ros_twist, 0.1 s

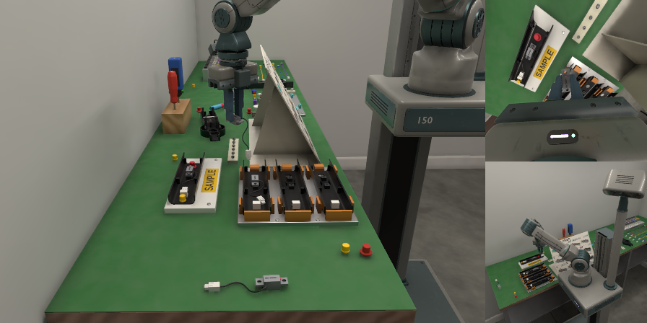R 144 -510 162, -1 -1 -100, -64 77 0, 15. Base. Camera 1066 -452 446, -91 -4 -40, -4 100 -1

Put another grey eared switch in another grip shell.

twist: {linear: {x: 0.117, y: 0.130, z: 0.007}, angular: {x: 0.00, y: -0.01, z: -0.70}}
gripper: {position: 0.000}
cmd_vel: {linear: {x: 0.000, y: 0.000}, angular: {z: 0.00}}
